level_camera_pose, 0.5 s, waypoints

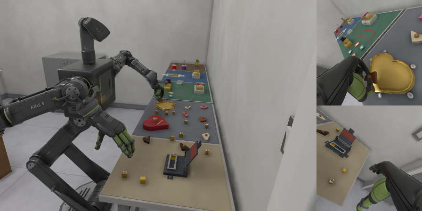R -134 408 606, 0 100 -1, 99 0 -16, 96, tips 15 -12 123, 21 106 124, 4 106 125, -13 107 122, -28 104 102. L 27 567 1482, 2 100 0, -46 0 -89, 2, tips 18 -34 106, 18 -57 108, 7 -45 63, -10 -42 56, -22 -42 51. Base. Camera 611, 1 38 92, 100 -3 0
R466602401500600499599500484096t500500500i500500500m500500500r500500500l500500500 L507642621502600500454500411002t500500500i500500500m500500500r500500500l500500500 B500500500

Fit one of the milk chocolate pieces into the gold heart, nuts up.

L504643618501600499472499404000t500495498i501506497l501501501
